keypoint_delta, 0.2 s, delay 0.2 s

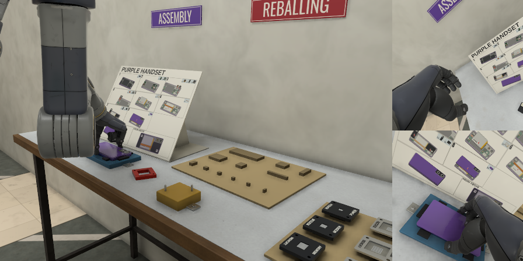R -270 304 936, -15 98 12, 68 1 73, 46, tips 15 6 125, 15 91 128, 7 44 68, -10 40 60, -21 40 54. L -475 -61 1145, 0 100 -1, -62 -1 -78, 38, tips 15 -21 125, 21 -74 125, 4 -73 125, -13 -73 121, -28 -76 109. Base. Camera 335, 0 25 97, 100 -1 0

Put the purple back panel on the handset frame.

R497493501506502503500500497t500503500i500501499m500501497r500501498l500501498 L500500500497499496503500503t500500500i500500500m501501500r500500500l500500500 B500500500
